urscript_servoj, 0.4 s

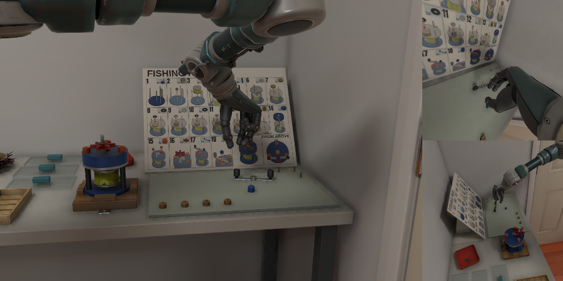R joints 96 75 -114 91 -128 66 -91, 533 -512 115, -1 1 -100, 53 -85 -1, 20, tips 15 28 124, 23 63 125, 6 63 124, -10 40 66, -21 39 60. Torso joints 772. Base. Camera -369 -321 361, 96 -14 -26, -14 -99 1
servoj([1.6761, 1.3081, -1.9978, 1.5860, -2.2325, 1.1437, -1.5957])
rq_move(202)
set_thumb([0.015, 0.028, 0.124])
set_index([0.023, 0.063, 0.125])
set_middle([0.006, 0.063, 0.124])
set_ring([-0.010, 0.040, 0.066])
set_little([-0.021, 0.039, 0.060])
set_torso([0.772])
set_base([0.000, 0.000, 0.0000])

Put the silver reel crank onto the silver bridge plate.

servoj([1.5776, 1.2507, -2.0303, 1.2561, -2.1259, 0.8665, -1.7784])
rq_move(199)
set_thumb([0.015, 0.029, 0.125])
set_index([0.023, 0.065, 0.126])
set_middle([0.006, 0.065, 0.125])
set_ring([-0.011, 0.040, 0.066])
set_little([-0.021, 0.039, 0.059])
set_base([0.000, 0.000, 0.0001])
